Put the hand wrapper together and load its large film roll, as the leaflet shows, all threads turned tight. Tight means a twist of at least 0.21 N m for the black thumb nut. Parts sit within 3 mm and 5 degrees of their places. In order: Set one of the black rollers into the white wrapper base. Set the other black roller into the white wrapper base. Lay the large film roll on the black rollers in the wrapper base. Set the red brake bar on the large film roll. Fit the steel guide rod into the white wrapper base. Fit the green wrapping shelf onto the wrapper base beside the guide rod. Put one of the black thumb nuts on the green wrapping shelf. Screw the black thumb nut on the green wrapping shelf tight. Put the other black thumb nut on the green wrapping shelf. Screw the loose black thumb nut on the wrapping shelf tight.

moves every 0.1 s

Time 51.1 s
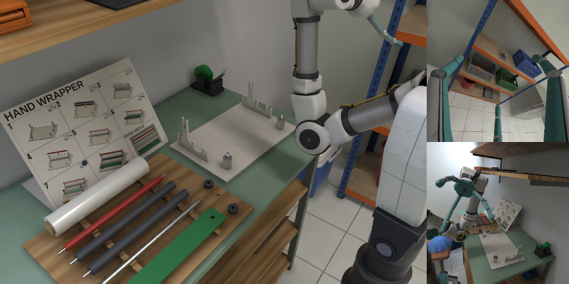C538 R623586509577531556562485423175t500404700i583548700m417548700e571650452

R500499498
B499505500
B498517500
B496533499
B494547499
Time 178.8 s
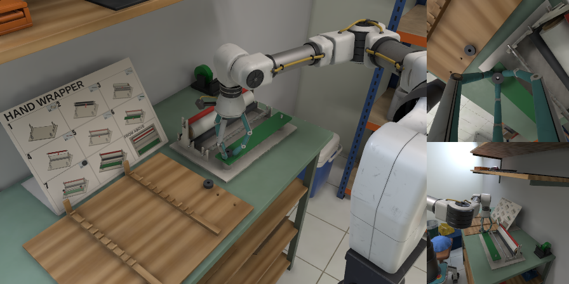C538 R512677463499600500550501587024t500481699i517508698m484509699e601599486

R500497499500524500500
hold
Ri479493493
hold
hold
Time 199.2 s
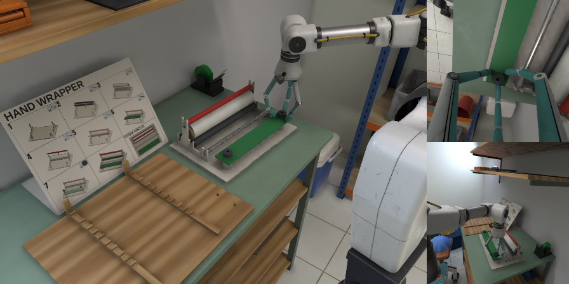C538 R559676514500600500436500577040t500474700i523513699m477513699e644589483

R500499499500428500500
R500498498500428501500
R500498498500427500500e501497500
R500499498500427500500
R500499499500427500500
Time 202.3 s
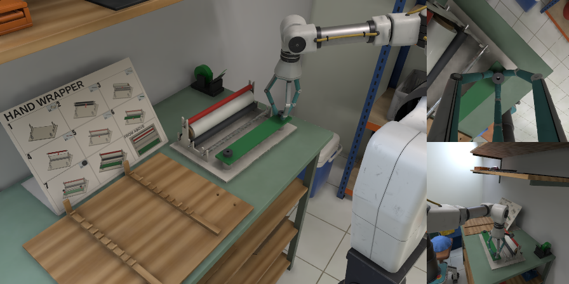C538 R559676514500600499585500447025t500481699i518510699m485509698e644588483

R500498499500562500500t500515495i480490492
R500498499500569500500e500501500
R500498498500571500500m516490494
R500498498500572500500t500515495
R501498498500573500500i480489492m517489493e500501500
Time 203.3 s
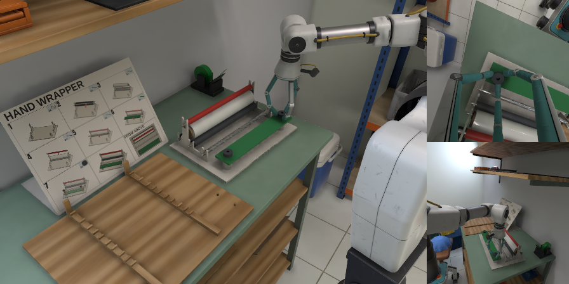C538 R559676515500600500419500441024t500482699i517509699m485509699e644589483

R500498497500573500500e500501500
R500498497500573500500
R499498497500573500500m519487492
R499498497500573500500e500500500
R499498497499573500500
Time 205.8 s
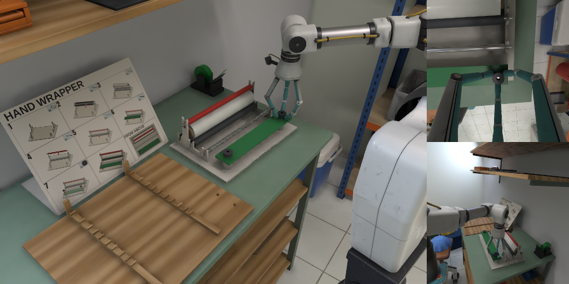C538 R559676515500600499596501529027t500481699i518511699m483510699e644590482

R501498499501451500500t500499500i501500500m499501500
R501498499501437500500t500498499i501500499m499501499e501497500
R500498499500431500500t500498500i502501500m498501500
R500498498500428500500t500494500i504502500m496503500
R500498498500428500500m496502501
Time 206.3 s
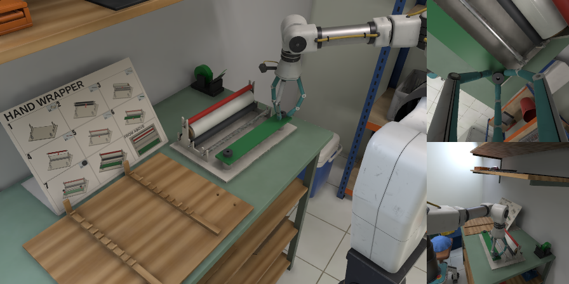C538 R559676515500600500540500592035t500476699i521512699m480512699e644589482

R500499498500427500500m496502500
R500499499500427500500i501501500m498501500e500499500
R500499499500427500500
R500498499500427500500
R500499498500427500500
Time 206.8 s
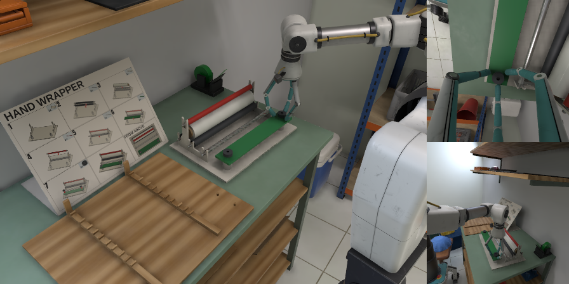C538 R559676515500600500444500583040t500474699i523513699m477513699e644589482

R500499498500427500500e500498500
R500499499500427500500
R499498499500428501500
R500498499500428501500
R500498499500427501500e500500500
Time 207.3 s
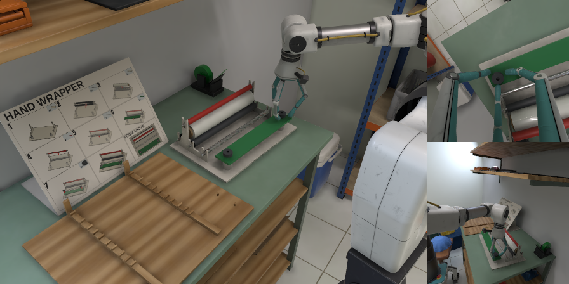C538 R559676515500600499400500498040t500474699i523513699m477513699e644589482

R500499498501427500500
R500499498501427500500
R500499498501427500500e500499500
R500499499500427500500
R500498499500427500500
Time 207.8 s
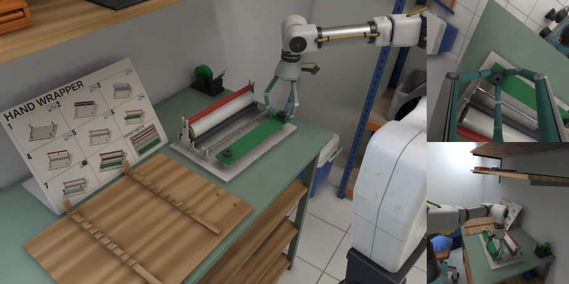C538 R559676515500600499448499414040t500474699i523513699m477513699e644589482

R499498499500428500500e500499500
R500498498500428500500
R500498498500427501500
R500498498500427501500e501497500
R500499499501427501500
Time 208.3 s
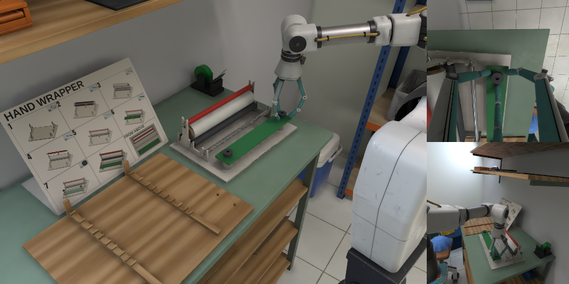C538 R559676515500600499544499410040t500474699i523513699m477513699e644588483

R500498499501427500500
R500499498501431500500
R500498498500450500500
R500499498500471500500
hold
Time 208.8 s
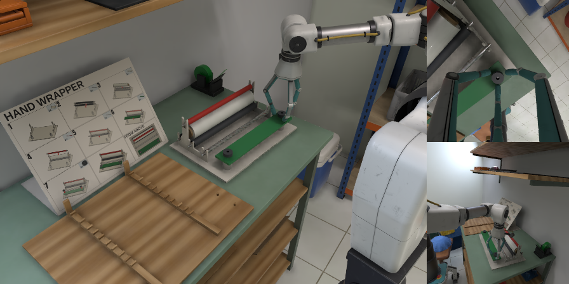C538 R559676515500600500593500463040t500474699i523513699m477513699e644588483

hold
hold
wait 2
R500498499500501500500t500504500i496498500m504498500
hold
R500498499500502500500m503498500
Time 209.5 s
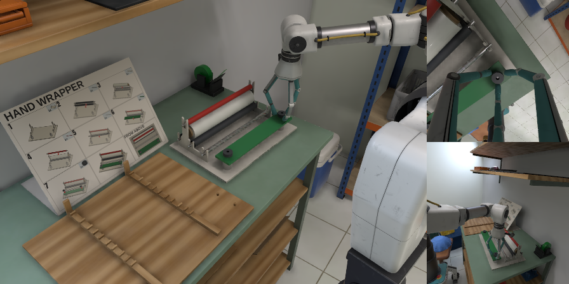C538 R559676515500600499593500464033t500477699i520512699m480512699e644588483

R500499498500503500500t500503500i497498500m503498500
R500499498500505500500t500503500i497498500m503498500
R500499498500511500500t500503500
R500499499500528500500t500503499i495497498m504497498e500499500
R500499499500547500500t500507497i489494496m510494496
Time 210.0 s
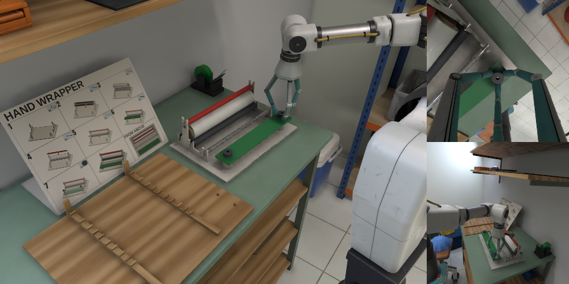C538 R559676515500600499588500453027t500480699i518509699m484510699e644588483

R500499499500562500500t500507498m509494497
R500498498500569500500t500508497i488494496m510493496e500500500
R500498498500572499500t500510497i486493495m512492495
R500498499500573499500
R500498499500573499500m512492496
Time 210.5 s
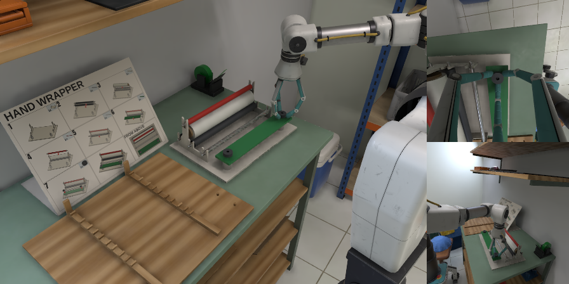C538 R559676515500600499517499401024t500481698i516509698m485509698e644588483

R500498498500573500500e500501500
R500498498500573500500
R500498498500573500500
R500498498500573499500
R501498498500573499500e500500500
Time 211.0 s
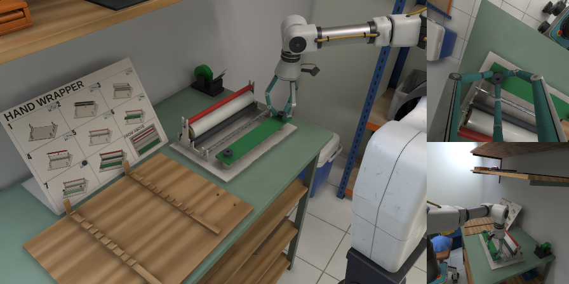C538 R559676515500600499426499433024t500481698i516509698m484509698e644589482

R501498498500573499500
R501498498500573500500t500510497i485493495m514492495
R500498498500573500500t500512497i483491494m517490494
R500498498500573500500t500513496i481489493m519489492e500501500
R500498498500573500500t500514496i480488492m520488492
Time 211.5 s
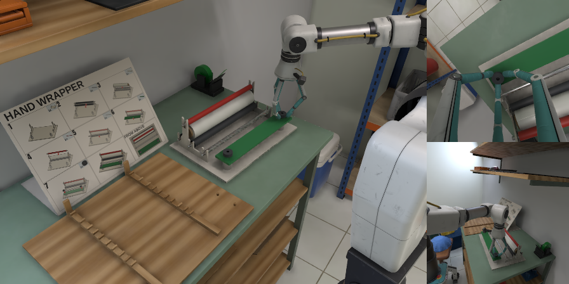C538 R559676515500600500404500527024t500482698i516510698m484510698e644589482

R500498498500572500500
R500498498500572500500t500511497i483491494m516489494e500501500
R500498498500573500500t500508498i486493495m513491495
R500498498500573500500
R500498498500573500500e500500500
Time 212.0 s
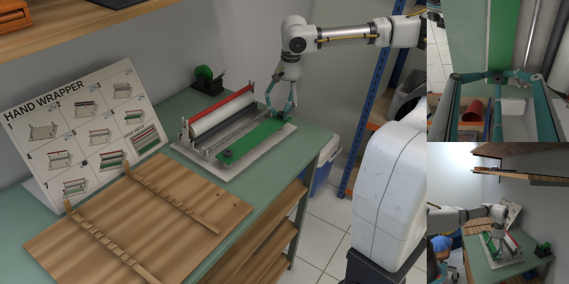C538 R559676515500600500471500596024t500481698i516510698m484510698e644590482

R500498498500573500500
R500498498500573500500
R500499498500573500500t500510497i484491494m515490494
R500499498500573500500t500508497i486493495m513491495e500501500
R500499498500573500500
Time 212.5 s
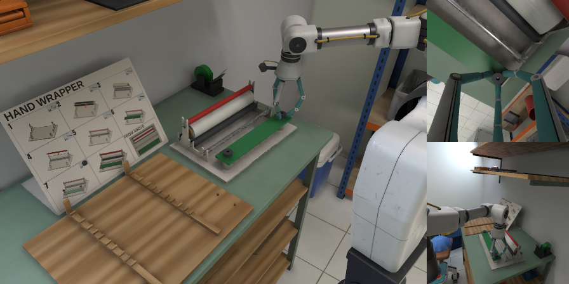C538 R559677515500600500565500576024t500481698i516509698m485509698e644590482

R500498498500569500500
R500498498500551500500
hold
hold
R500498498500504500500
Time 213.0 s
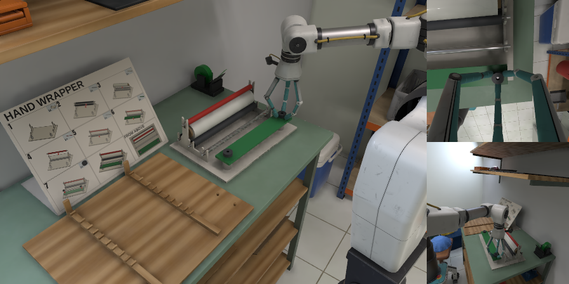C538 R559677515500600500597500522024t500481698i516509698m485509698e644590482

hold
hold
hold
R500498498500495500500t500504499i493497498m506496498
R500498498500488500500t500501500i499500500m500500501
R500498498500469500500t500499500i501500500m499501500e501496500
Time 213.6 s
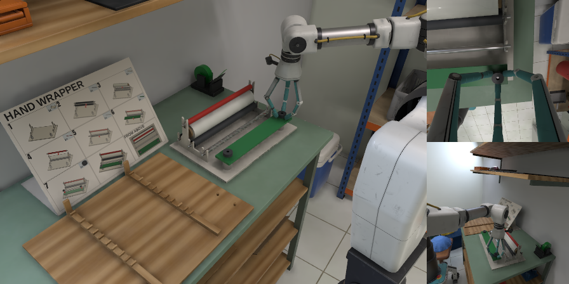C538 R559676515500600500597500526025t500480698i517510699m484509699e644591482

R500499498500451500500t500498500i501500500m499501500
R500499498500437500500t500498500i502500500m499501500
R500498499500431500500t500497500i502500500m498502500
R499498499500428500500t500499500i502500500
R500498499500428501500e500498500
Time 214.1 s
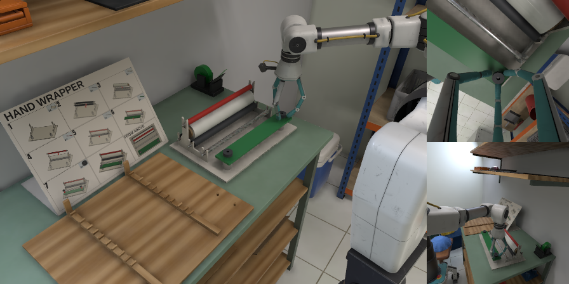C538 R559676515500600499549500587032t500477698i520511699m481511699e644590482

R500499499500427501500t500499500i502501500m497501500
R500499499500427501500t500498501i502501500m497501500
R500499498501427500500t500497501i502501500
R500499498501427500500m498501500e500500500
R500498498500428500500i501501500
